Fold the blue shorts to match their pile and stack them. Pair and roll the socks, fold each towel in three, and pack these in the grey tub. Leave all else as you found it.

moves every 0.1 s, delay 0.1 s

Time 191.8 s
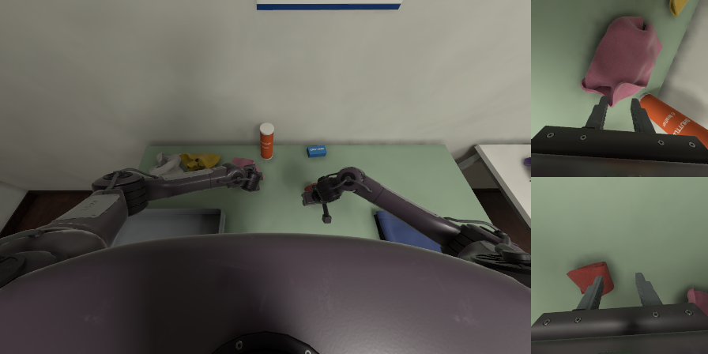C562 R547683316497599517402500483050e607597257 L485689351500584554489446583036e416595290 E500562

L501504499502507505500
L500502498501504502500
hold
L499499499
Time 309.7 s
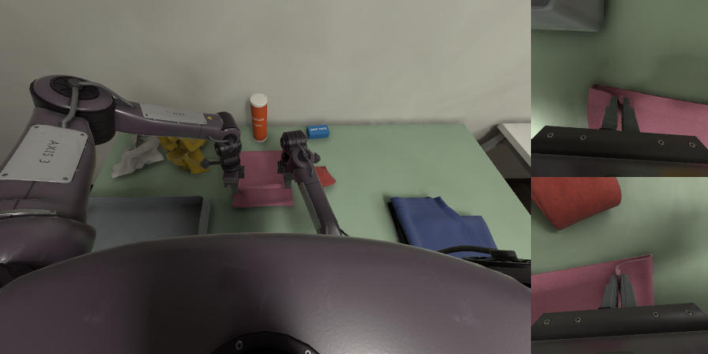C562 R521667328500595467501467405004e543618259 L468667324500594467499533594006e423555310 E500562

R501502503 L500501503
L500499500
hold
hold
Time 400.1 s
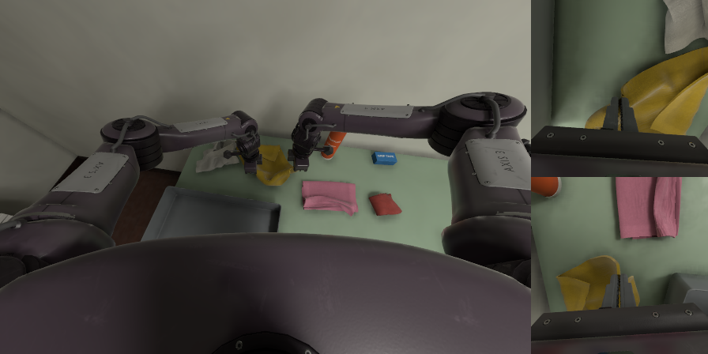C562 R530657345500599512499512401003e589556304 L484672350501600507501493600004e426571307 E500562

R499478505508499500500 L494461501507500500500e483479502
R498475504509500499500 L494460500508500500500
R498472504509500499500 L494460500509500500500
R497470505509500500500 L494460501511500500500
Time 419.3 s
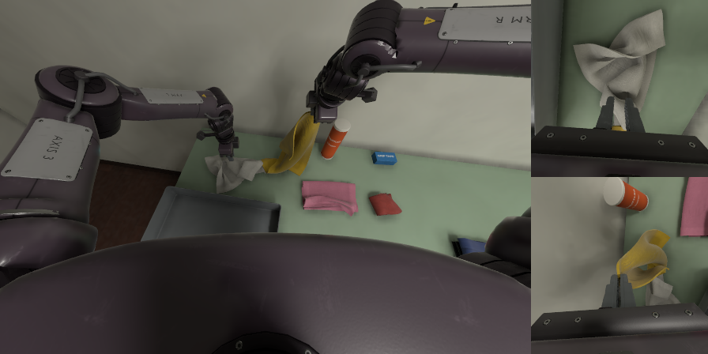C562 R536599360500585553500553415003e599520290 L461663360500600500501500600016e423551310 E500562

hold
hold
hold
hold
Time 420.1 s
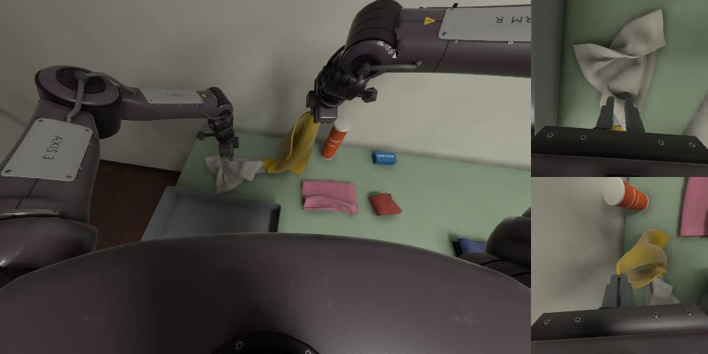C562 R536599360500585553499553415003e599520290 L461663360500600500501500600016e423551310 E500562

hold
hold
hold
hold
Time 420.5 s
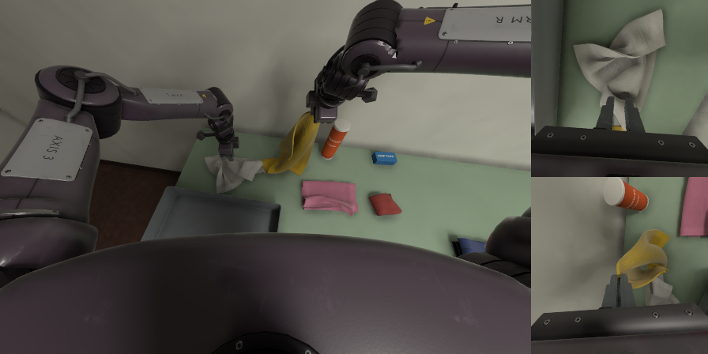C562 R536599360500585553499553415003e599520290 L461663360500600500501500600016e423551310 E500562

hold
hold
hold
hold
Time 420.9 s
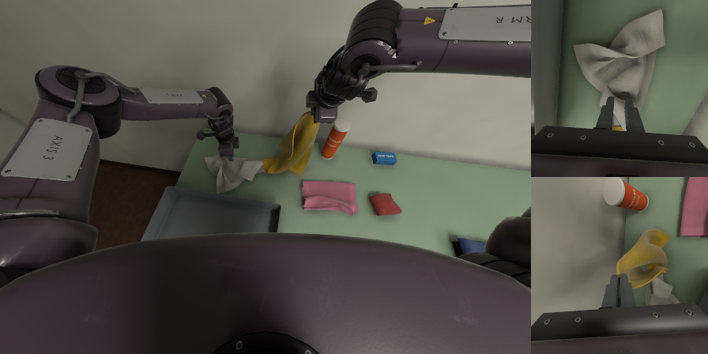C562 R536599360500585553499553415003e599520290 L461663360500600500501500600016e423551310 E500562

hold
hold
hold
hold
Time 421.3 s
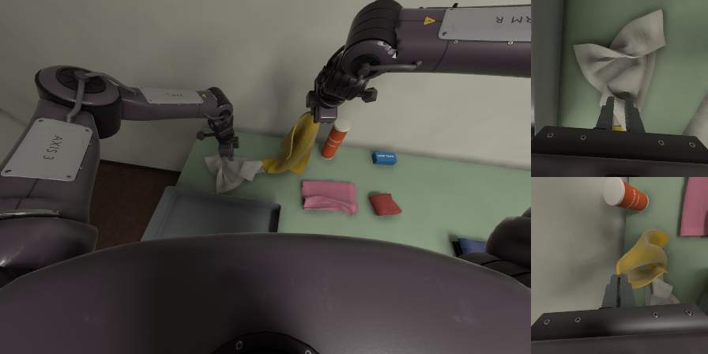C562 R536599360500585553499553415003e599520290 L461663360500600500501500600016e423551310 E500562

Le500510500
L500499499e496517497
Le495521496
Le496521496
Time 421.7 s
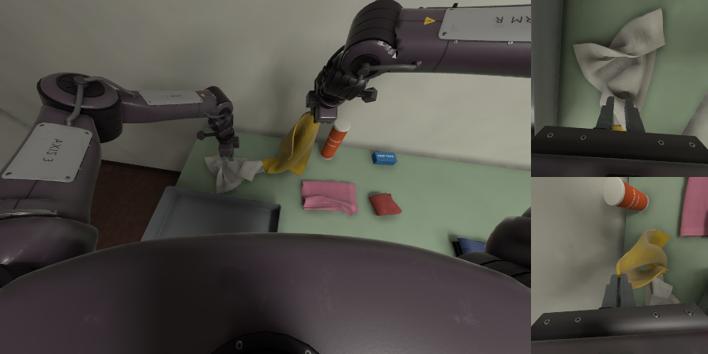C562 R536599360500585553499553415003e599520291 L461663360500600500501500600016e420556309 E500562

Le498522496
Le499522495
Le500521495
Le501521495
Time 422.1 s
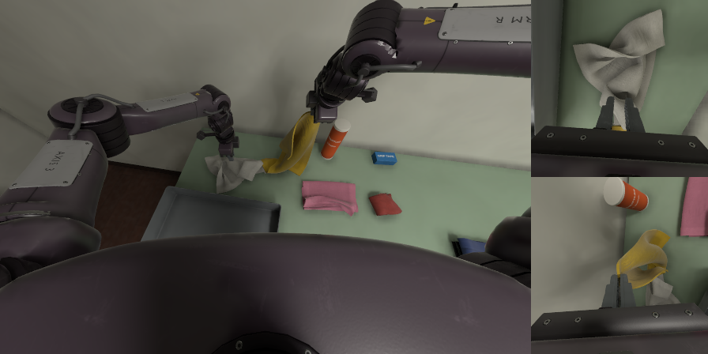C562 R536599360500585553499553415003e599520291 L461663360500600500501500600016e418565307 E500562

Le503521495
Le504519495
Le504519494
Le506520494
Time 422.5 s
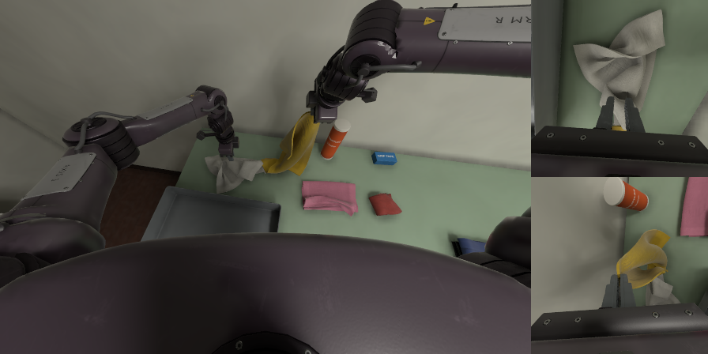C562 R536599360500585553500553415003e599520291 L461663360500600500501500600016e417574304 E500562

Le507519494
Le508518494
L502501499
L508505501
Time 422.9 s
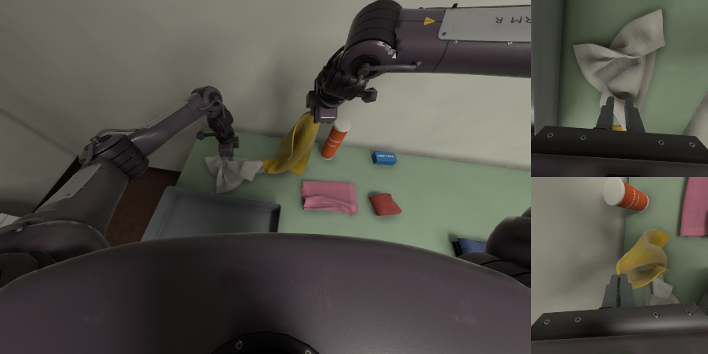C562 R536599360500585553500553415003e599520291 L461663360500600500501500600016e419581301 E500562

L515509504500501500500
L521515507500503500500
L524519508501504500500
L523522506501503500500
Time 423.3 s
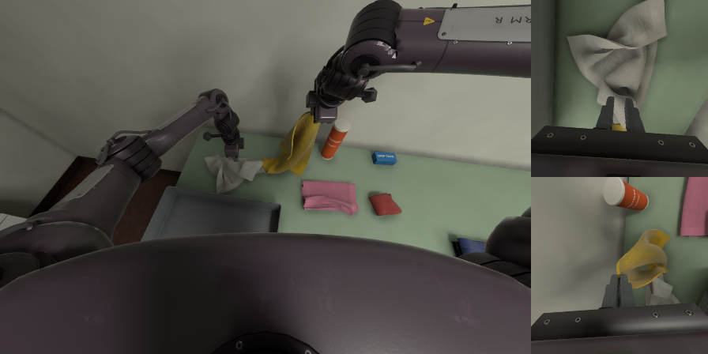C562 R536599360500585553500553415003e599520291 L469669363500600500504500600016e430582304 E500562

L520523505500503500500
L518524504500504500500
L515523504501504500500
L511520504502503500500e548496497
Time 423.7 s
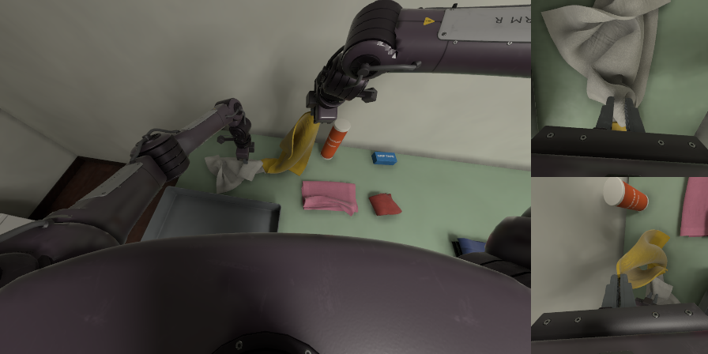C562 R536599360500585553499553415003e599520290 L478679365500600499509501600016e448582304 E500562

L507517502502502500500e539497495
L505518496500502500500e519503494
L503518493499503500500e503509494
L500514494e497512494
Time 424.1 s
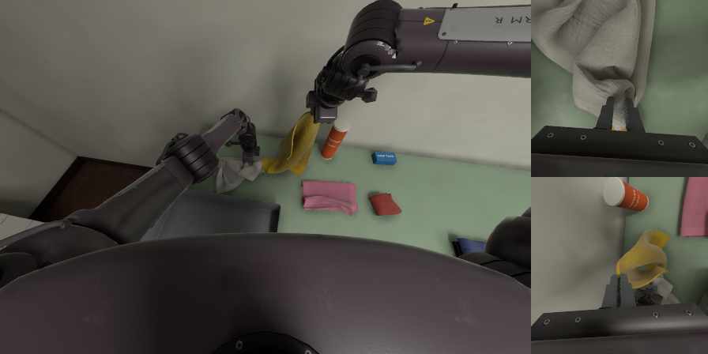C562 R536599360500585553499553415003e599520291 L482688367500600500513500599016e457583302 E500562

L498508496
hold
hold
L498500497500500500500
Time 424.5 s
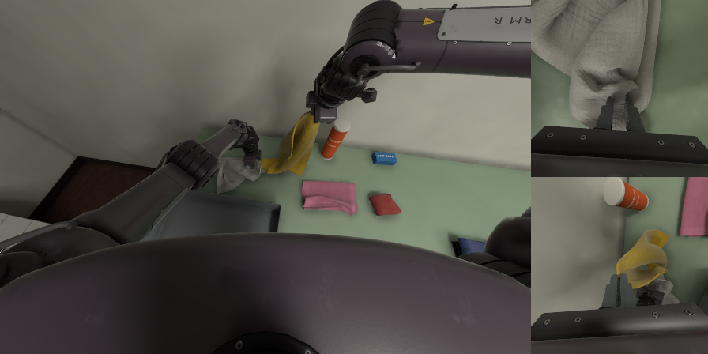C562 R536599360500585553499553415003e599520291 L482691367500600500514500599016e457584302 E500562

hold
hold
hold
hold
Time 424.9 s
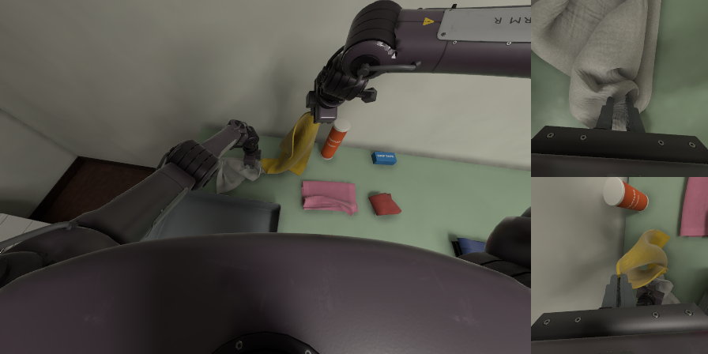C562 R536599360500585553499553415003e599520291 L482691367500600500515500599016e457584302 E500562

hold
L498500497
L498501497
L498502496
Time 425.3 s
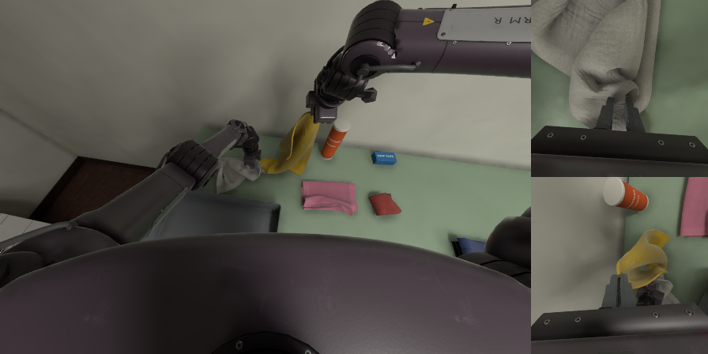C562 R536599360500585553499553415003e599520291 L482691367500600500515500599016e457585301 E500562

L498502496500500500497
L498502497500500500509
hold
hold
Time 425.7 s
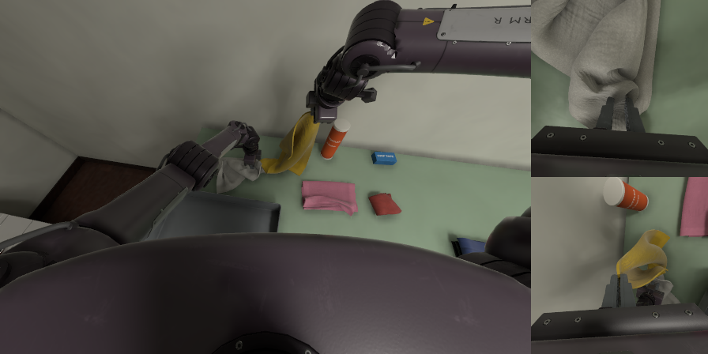C562 R536599361500585553499553415003e599520291 L482692367500600500515500599015e457585301 E500562

L498502496
hold
hold
hold
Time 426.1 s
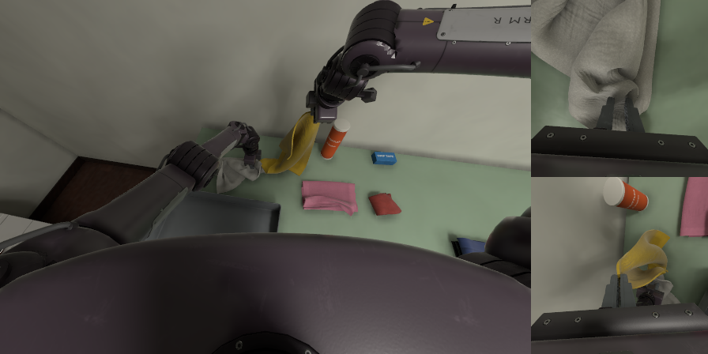C562 R536599361500585553499553415003e599520291 L482692367500600500515500599016e457585301 E500562

hold
R501497498
R503493497501500499500
R506489496 L498502496
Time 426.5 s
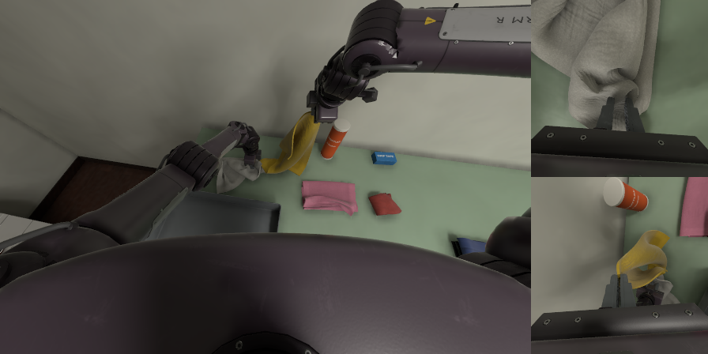C562 R537598360501584553500553416003e600520290 L482692367500600500515500599016e457585301 E500562

R507487496502500500500
R507487496502500500500
R508487496502500500500
R508487496502500500500
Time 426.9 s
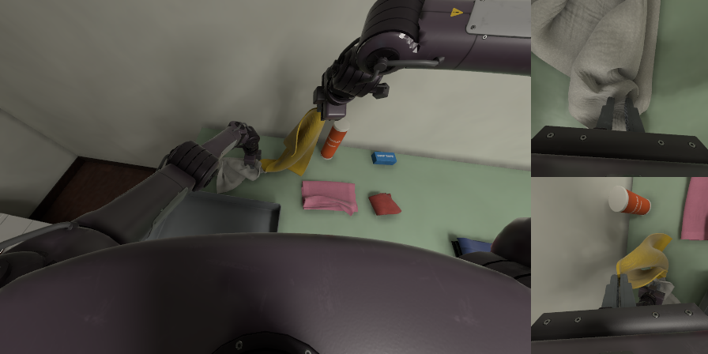C562 R541592359500583556500556417003e604519286 L482692368499600500515500599016e457585301 E500562

R507487495503500500500
R506486496503500500500 L498503496
R506486496503500499500
R506486496503501499500 L498502496
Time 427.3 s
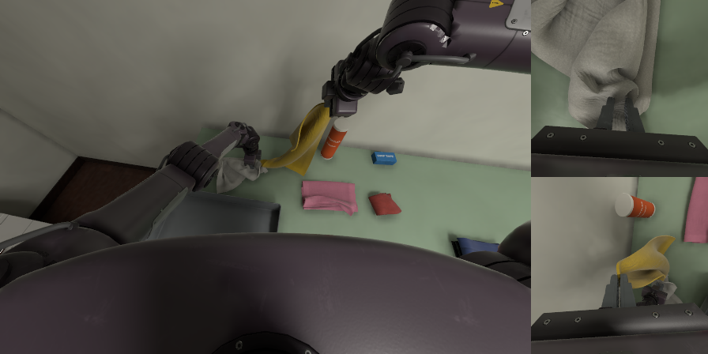C562 R544587357501580560500560420003e607519282 L482692368499600500515500599016e457585302 E500562

R506486497503500500500
R506486497503500500500
R506485496503500500500e505497490
R506485497503500500500
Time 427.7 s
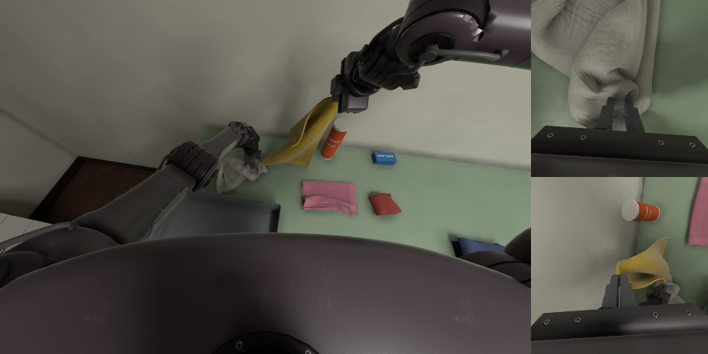C562 R547580356501577563500563423003e611518277 L482692368499600500515500599016e457585302 E500562

R505486497504500500500
R503488498
R502491498502500499500
hold
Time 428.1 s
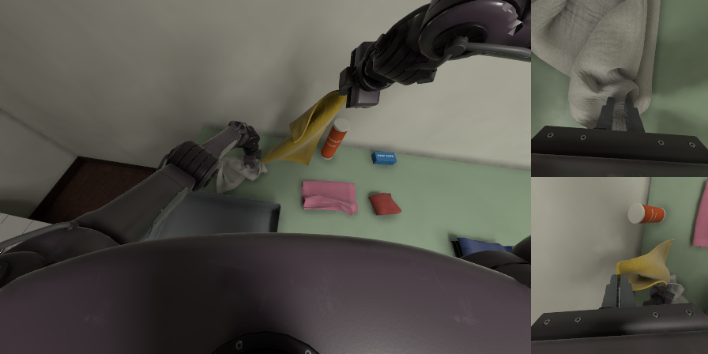C562 R549575355501575566500566425003e613518274 L482692368499600500515500599016e457585302 E500562

R499498499501500500500
hold
hold
hold
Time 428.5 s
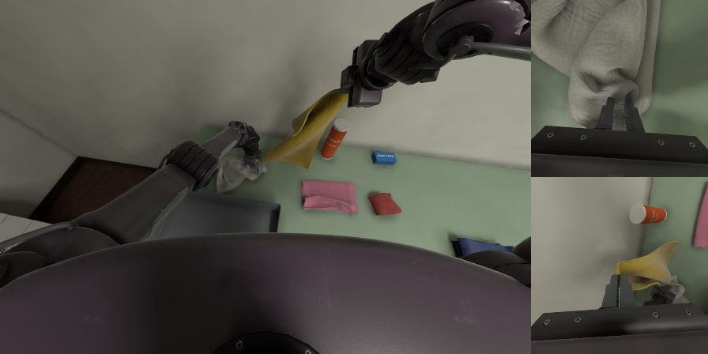C562 R549575355501574567500567426003e613518274 L482692368499600500515500599016e457585302 E500562

hold
hold
hold
hold
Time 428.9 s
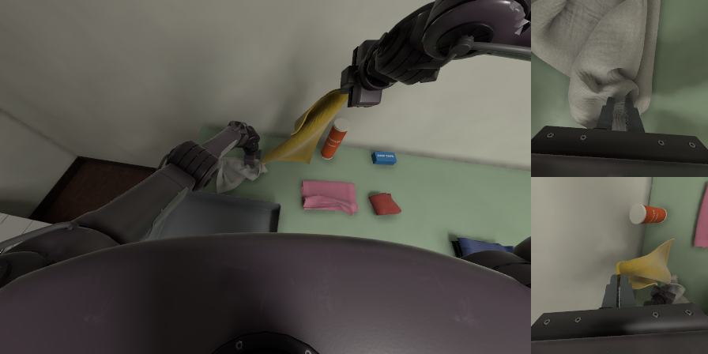C562 R549575355501574567500567426003e613518274 L482692368499600500515500599016e457585302 E500562

hold
hold
hold
hold
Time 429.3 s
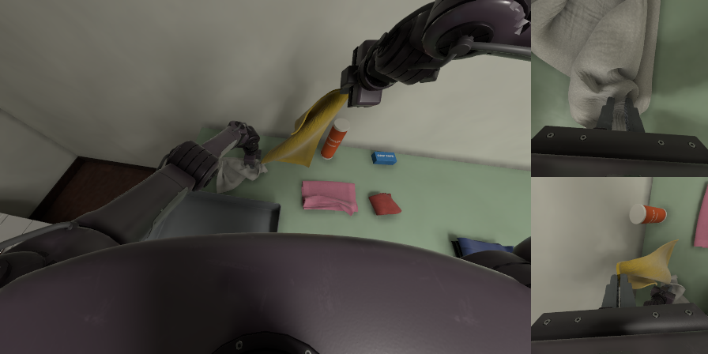C562 R549575355501574567500567426003e613518274 L482692368499600500515500599016e457585302 E500562

hold
hold
hold
hold
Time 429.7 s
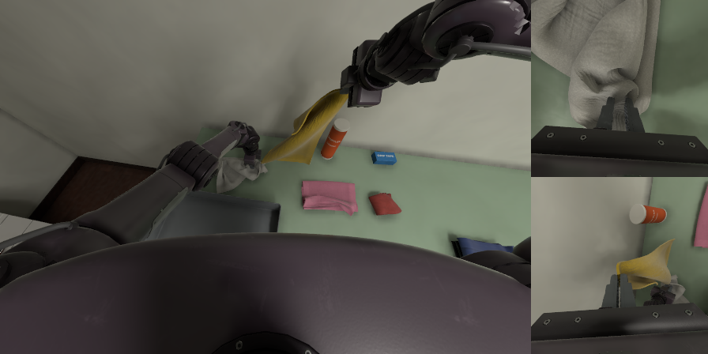C562 R549575355501574567500567426003e613518274 L482692368499600500515500599016e457585302 E500562

hold
hold
hold
hold
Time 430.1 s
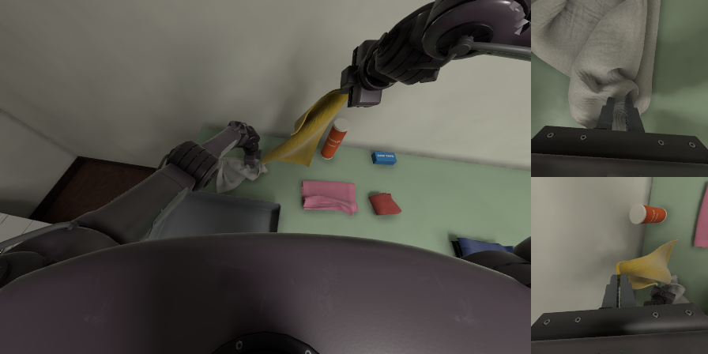C562 R549575355501574567500567426003e613518274 L482692368499600500515500599016e457585302 E500562

hold
hold
hold
hold
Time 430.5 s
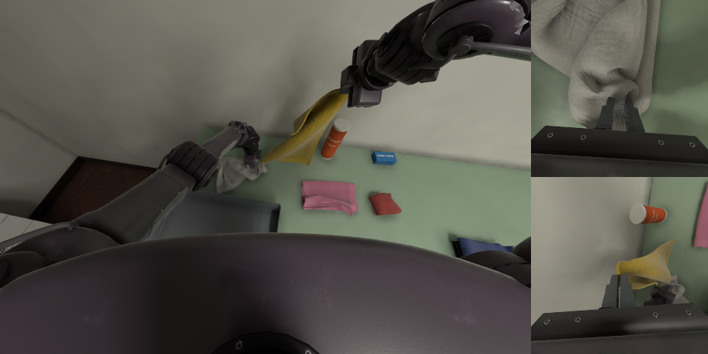C562 R549575355501574567500567426003e613518274 L482692368499600500515500599016e457585302 E500562

hold
hold
hold
hold
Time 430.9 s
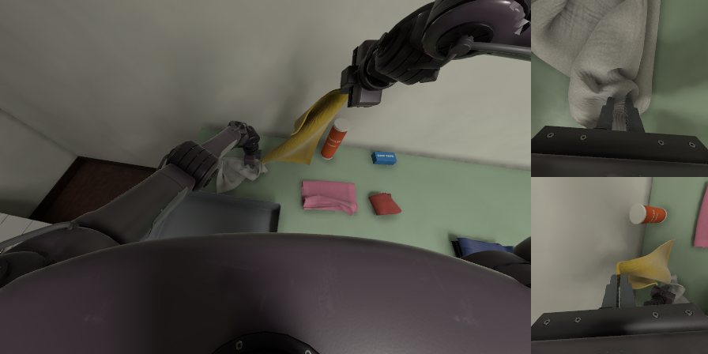C562 R549575355501574567500567426003e613518274 L482692368499600500515500599016e457585302 E500562

hold
hold
hold
hold
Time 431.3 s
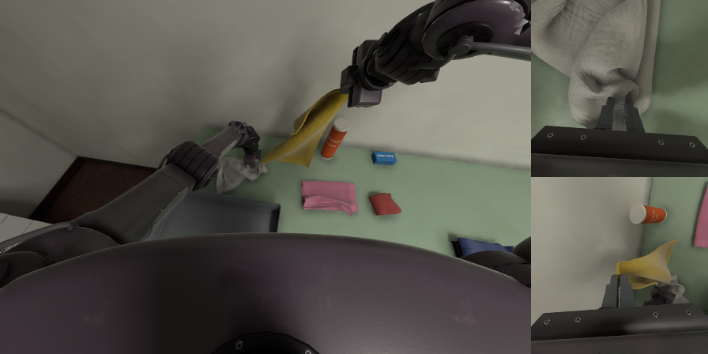C562 R549575355501574567500567426003e613518274 L482692368499600500515500599016e457585302 E500562

hold
hold
hold
hold
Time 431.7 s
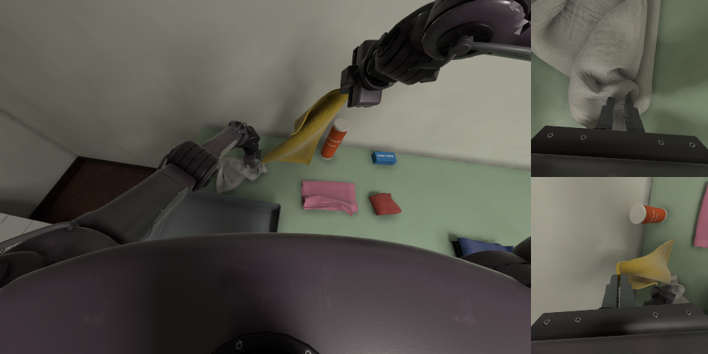C562 R549575355501574567500567426003e613518274 L482692368499600500515500599016e457585302 E500562

hold
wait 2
R497498499501500500500
R494495499502500500500
R491492498503500500500
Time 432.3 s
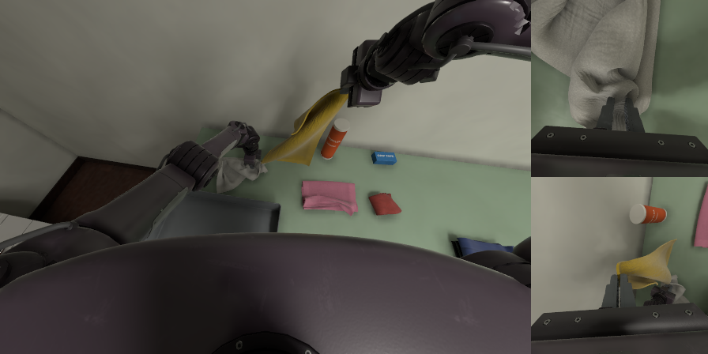C562 R549575355500574567500567426003e613517274 L482692368499600500515500599016e457585302 E500562

R489491497503500500500
R489490497503500500500
R490489498503501500500
R490489498504501500500e493489502
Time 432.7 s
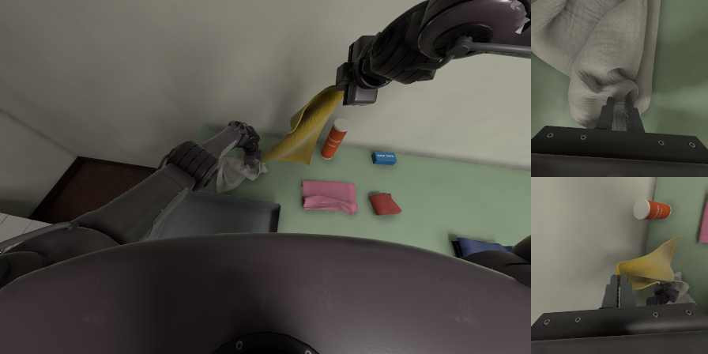C562 R545571354500571570499570429003e610515275 L482692368500600500515500599016e457585302 E500562

R490489498504500500500e492487500
R491488497504500500500e493488499
R491488497504500500500e493489499
R492488498504500500500e493491500
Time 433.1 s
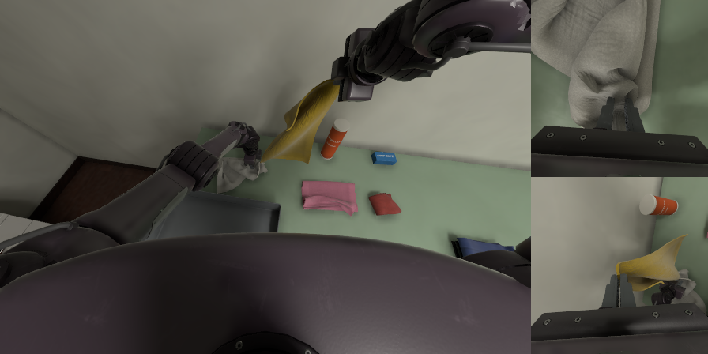C562 R541566353501567574499574433003e607509274 L482692368499600500515500599016e457585302 E500562

R493489499503500499500e494493501
R493488499504500499500e494492500
R493487498504500500500e494490498
R493487498504500500500e494489497
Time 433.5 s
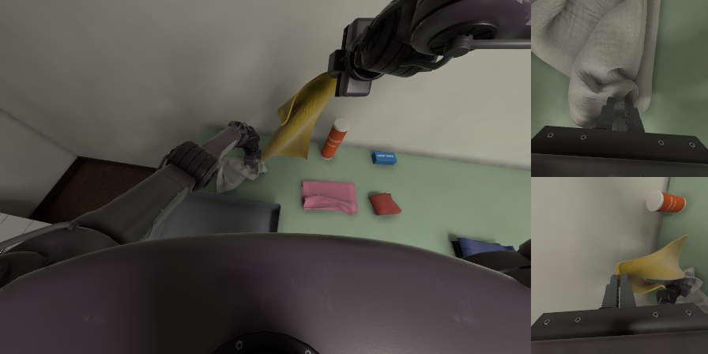C562 R538561353501563578499578437003e605505274 L482692368500600500515500599016e457585301 E500562

R493487498504500500500e493490496
R494486499505500500500e494492497
R494486499505500499500
R496489499504500500500
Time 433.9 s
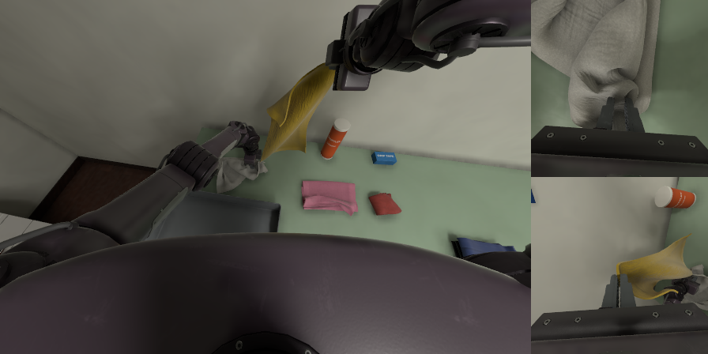C562 R536556353501558581499581442003e603502272 L482692368500600500515500599016e457585302 E500562

R497492499 L498502496
hold
R499497499501500499500
hold
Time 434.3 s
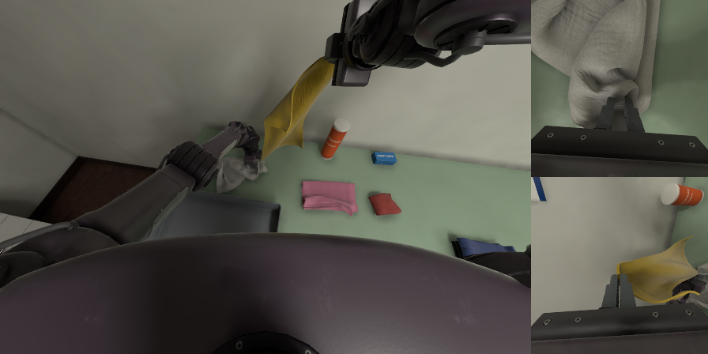C562 R535554352500556583499583444003e603501272 L482692368500600500515500599016e457585302 E500562

hold
hold
hold
hold
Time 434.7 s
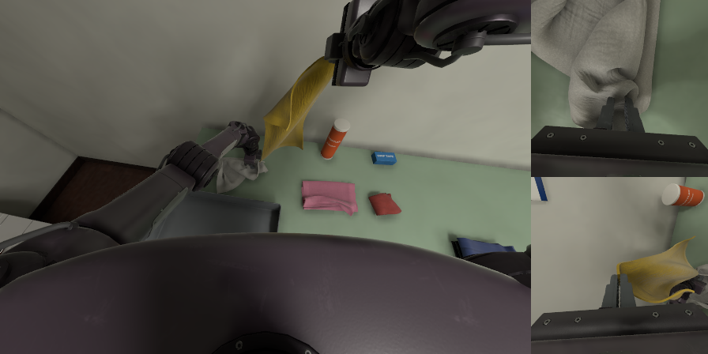C562 R535554352501556583499583444003e603501272 L482692368500600500515500599016e457585302 E500562

hold
hold
hold
hold
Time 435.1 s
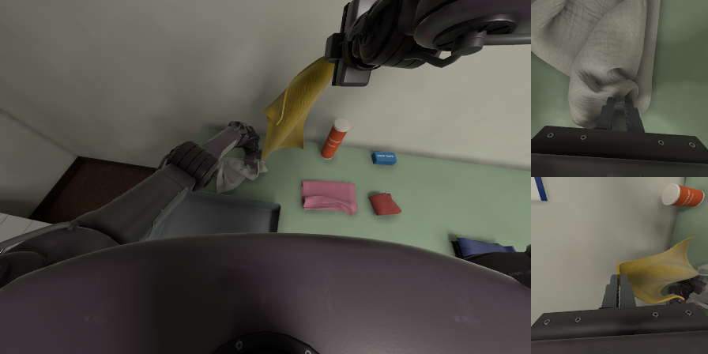C562 R535554352501556583499583444003e603501272 L482692368500600500515500599016e457585302 E500562

hold
hold
hold
hold
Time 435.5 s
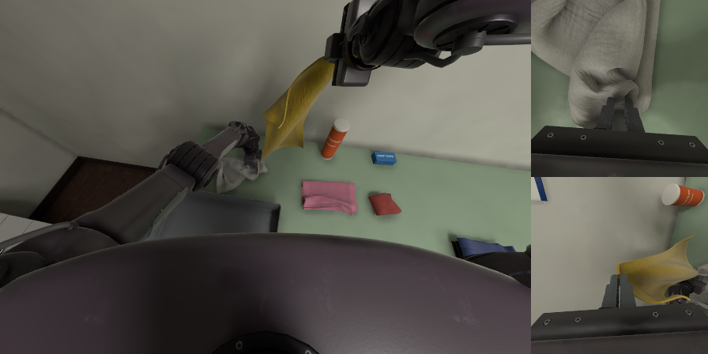C562 R535554352501556583499583444003e603501272 L482692368500600500515500599016e457585302 E500562

hold
hold
hold
hold
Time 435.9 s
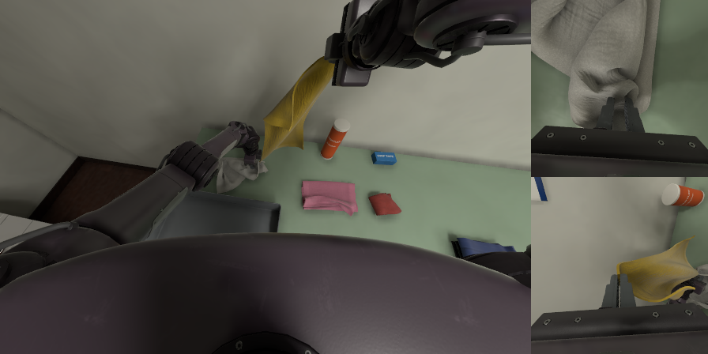C562 R535554352501556583499583444003e603501272 L482692368500600500515500599016e457585302 E500562

hold
hold
hold
hold
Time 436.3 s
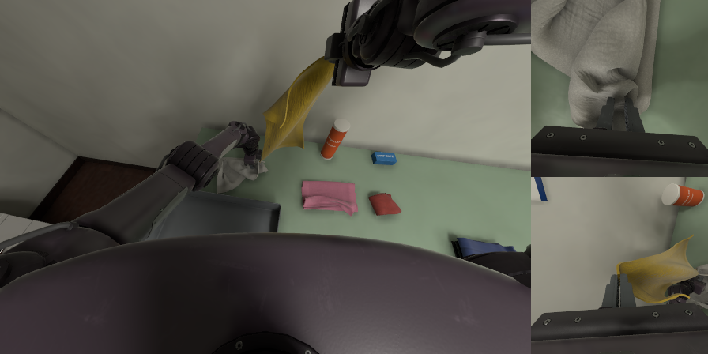C562 R535554352501556583499583444003e603501272 L482692368500600500515500599016e457585302 E500562

hold
hold
hold
hold
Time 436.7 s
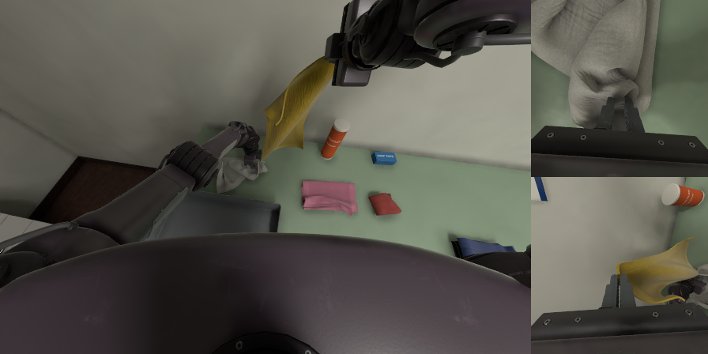C562 R535554352501556583499583444003e603501272 L482692368500600500515500599016e457585302 E500562

hold
hold
hold
hold
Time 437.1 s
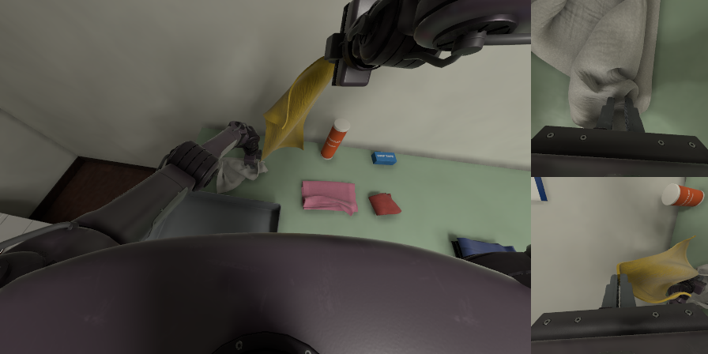C562 R535554352501556583499583444003e603501272 L482692368500600500515500599016e457585302 E500562

hold
hold
hold
hold
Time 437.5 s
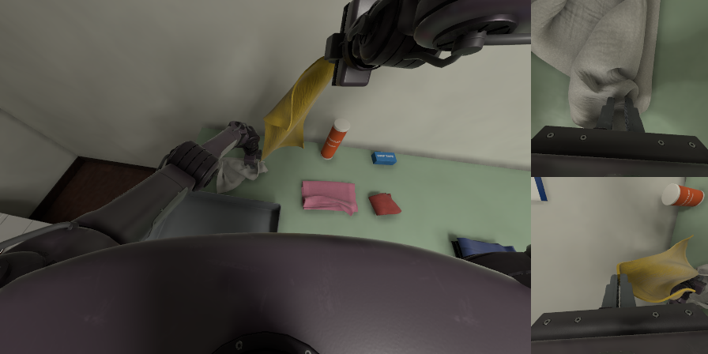C562 R535554352501556583499583444003e603501272 L482692368500600500515500599016e457585302 E500562

hold
hold
hold
hold
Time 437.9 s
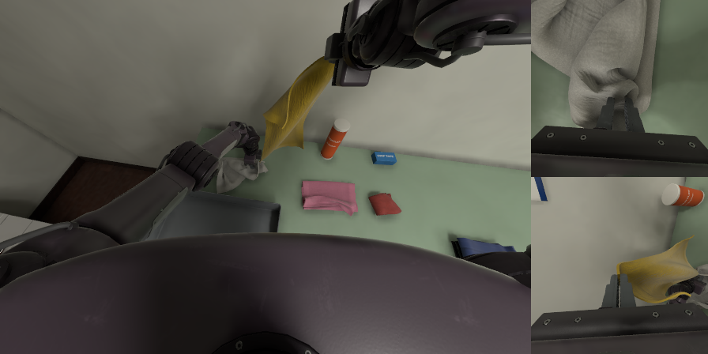C562 R535554352501556583499583444003e603501272 L482692368500600500515500599016e457585302 E500562

hold
hold
hold
hold
